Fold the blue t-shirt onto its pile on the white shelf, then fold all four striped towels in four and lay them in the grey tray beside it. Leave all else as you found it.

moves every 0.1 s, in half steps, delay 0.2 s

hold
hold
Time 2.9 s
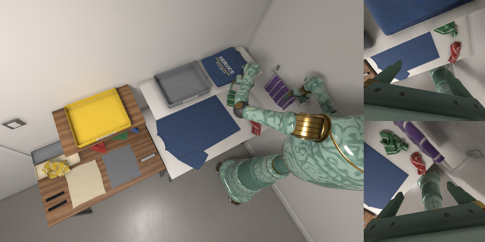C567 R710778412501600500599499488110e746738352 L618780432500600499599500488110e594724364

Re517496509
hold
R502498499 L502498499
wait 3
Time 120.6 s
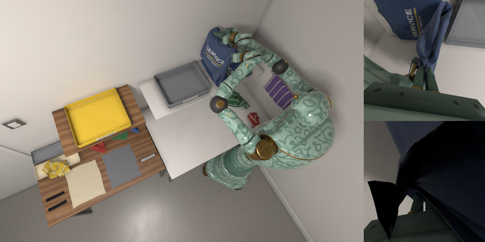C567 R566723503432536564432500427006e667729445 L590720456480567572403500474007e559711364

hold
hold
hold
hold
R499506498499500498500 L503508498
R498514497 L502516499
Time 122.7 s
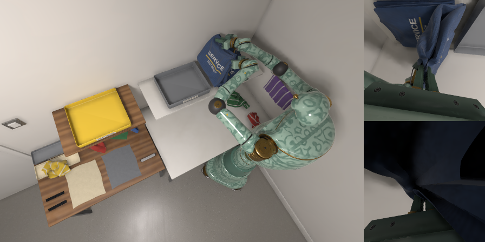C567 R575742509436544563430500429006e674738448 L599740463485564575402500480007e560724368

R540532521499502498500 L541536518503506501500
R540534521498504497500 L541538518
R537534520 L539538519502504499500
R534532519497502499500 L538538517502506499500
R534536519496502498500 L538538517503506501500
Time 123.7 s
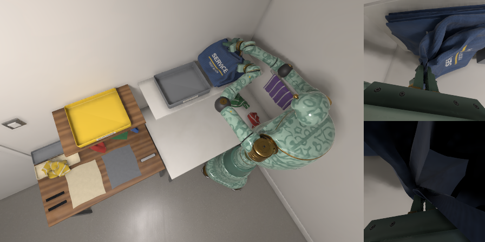C567 R594761521442550564426500433006e689747453 L618760474492560579401500490007e572736377

R532536516496506498500 L537538516503510501500
R532536516 L537538516504510500500
R533536518498504497500 L536540514503510498500
R531536517498506497500 L534540515503508498500
R532536519496506498500 L536540514504508500500
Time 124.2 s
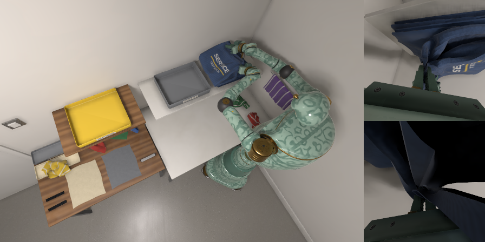C567 R603771525445553565423500436006e694751454 L626770479498558582400500497007e578742379

R533538518496504498500 L536540514504508500500
R533536518496504498500 L539540515504510500500
R533538518498506497500 L537540516503510501500
R531538517499506498500 L536540514503508501500
R531538517497504499500 L536542514504508500500
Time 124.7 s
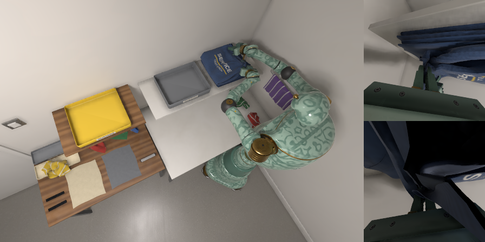C567 R611781530450557565421500439006e698754454 L635781483504555583400500504007e585748381

R531536517498504497500 L536540514503508498500
R520524511 L525524506502506499500
R509510504499502498500
R505508504 L509512499
hold
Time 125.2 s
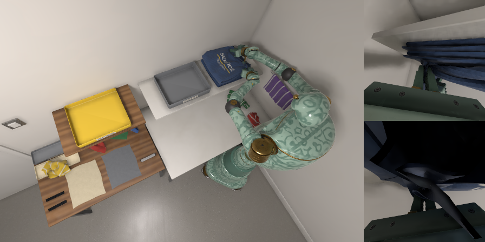C567 R617788533452558566419500441006e701757453 L641788486507552585400499509007e593752383

R505506504 L509510499
hold
hold
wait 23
R508506507499502498505 L513510499497502499504
R512504509499502498516 L518510499497502499515
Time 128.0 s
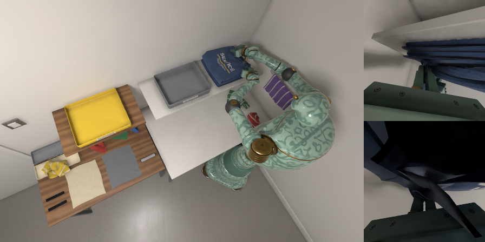C567 R618789533452558566419499442006e701757453 L641788487507552585400499509007e593752383

R514504513 L521508500
R510500508502500499510 L515504498499500498511
R508500507 L515504498
R507500505499500498511 L513504499499502498511
R511498507 L515504498
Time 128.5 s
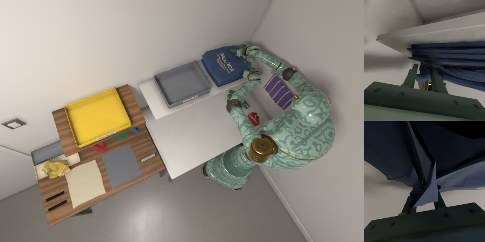C567 R621789535453558566418500442032e702757453 L645788487508552585400499510033e595752383

R510498508500500500511 L512504497497500499511
R510498508 L514502496
R508498507500500500511 L513502499500500500511
R510498506 L515502498
R509498504 L512502497
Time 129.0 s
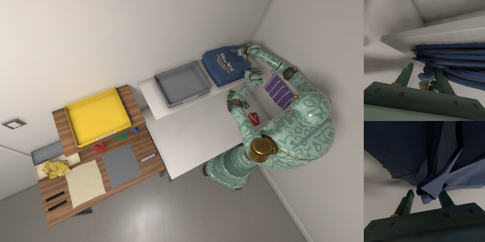C567 R623789537453559566418500442065e703756454 L648788486508553584401500510066e597752384

R506498503
hold
hold
R500500500
hold
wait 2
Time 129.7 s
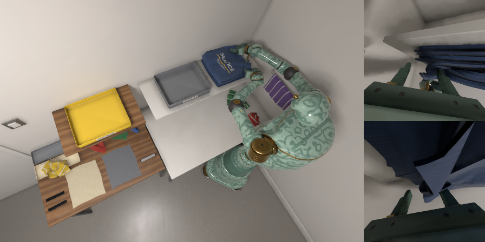C567 R624788538453559566418500442066e704756454 L649788486508552585401499510066e598753384

R502490499 L503490498
R501480497 L504480495
R501474495 L500474493
R502472492 L498474492
R501470490 L497472490
R500468488500500500497 L497468488497498499497
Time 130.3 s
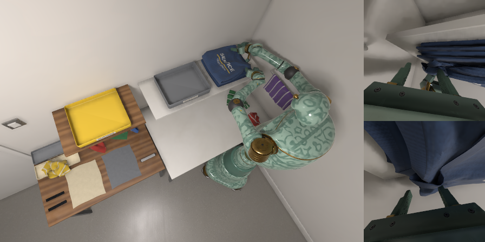C567 R624785538453559566418500442065e705754454 L650785485509553585401500510066e597751384

R497466483498498497500 L489466481493492500500
R495464475495498496496 L478466474487488501493
R489462465493498495500 L461462465484484500500
R484458456493498495497 L450458458483484498497
R481456448494498494500 L439456447483484498500
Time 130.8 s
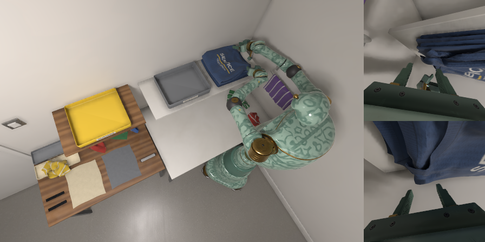C567 R624777534454561565419500442059e707751456 L647777481505557582400500505059e593747384

R483458443493498495497 L433456442483482498497
R485458442493498495500 L430458439484482500500
R489462442493498495497 L426462437482482501497
R495468443493498495500 L429466437481482499500
R500474444492498493500 L434472439481484499500
